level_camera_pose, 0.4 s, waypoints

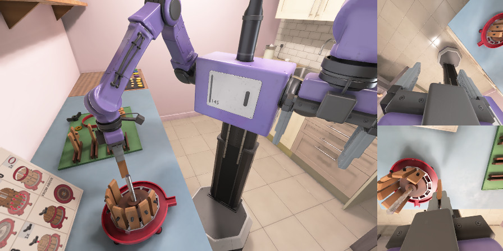R -229 416 424, 0 100 0, -51 0 86, 10. L 223 201 235, 0 100 0, -81 0 58, 94. Base. Camera 1468, 1 56 83, 100 -2 0
R443604356500600500449500586010 L556550309500600500419500558094 B500500500

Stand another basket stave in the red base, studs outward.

R446609343500600500431500573000 B499500500
